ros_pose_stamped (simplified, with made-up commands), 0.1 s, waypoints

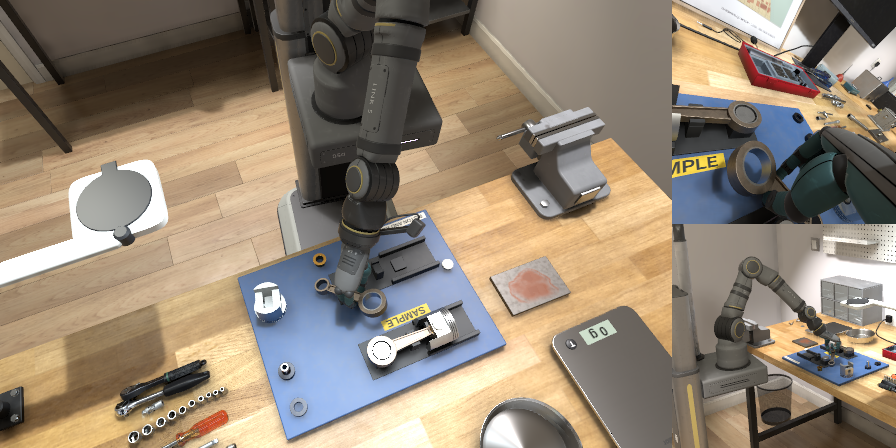R 502 -89 62, 10 10 -99, 70 -71 0, 7, tips 12 25 104, 13 52 106, 5 37 55. Base. Camera 764 -169 766, -50 10 -86, 23 97 -3
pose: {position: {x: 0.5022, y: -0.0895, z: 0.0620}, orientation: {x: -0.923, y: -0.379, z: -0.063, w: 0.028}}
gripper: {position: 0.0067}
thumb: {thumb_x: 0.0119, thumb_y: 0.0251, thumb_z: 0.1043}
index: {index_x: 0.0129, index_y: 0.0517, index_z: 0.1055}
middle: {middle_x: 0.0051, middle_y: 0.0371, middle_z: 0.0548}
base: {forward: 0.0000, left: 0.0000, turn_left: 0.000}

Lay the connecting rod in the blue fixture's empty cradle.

pose: {position: {x: 0.5022, y: -0.0895, z: 0.0770}, orientation: {x: -0.958, y: -0.277, z: -0.069, w: 0.018}}
gripper: {position: 0.0000}
thumb: {thumb_x: 0.0149, thumb_y: 0.0401, thumb_z: 0.1003}
index: {index_x: 0.0149, index_y: 0.0377, index_z: 0.1005}
middle: {middle_x: 0.0051, middle_y: 0.0371, middle_z: 0.0532}
base: {forward: 0.0001, left: -0.0003, turn_left: 0.000}
